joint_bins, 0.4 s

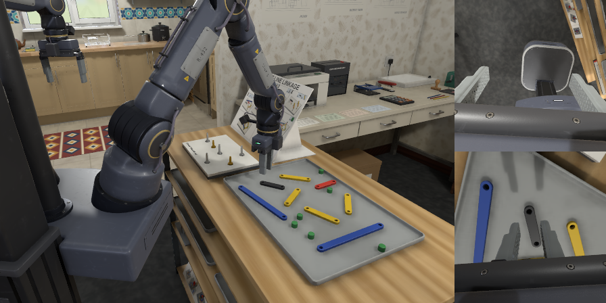R joints 26 26 -22 108 -7 34 -103, 334 -471 67, 0 1 -100, 90 -44 0, 27. L joints -16 9 0 97 -19 79 21, 402 191 327, 0 0 -100, 0 -100 0, 110. Torso joints 558. Base. Camera -544 -484 536, 89 14 -42, 14 -99 -2

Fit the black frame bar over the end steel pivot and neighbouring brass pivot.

132 137 128 127 130 119 105 64 128 128 128 128 128 128 128 255 128 128 128 128
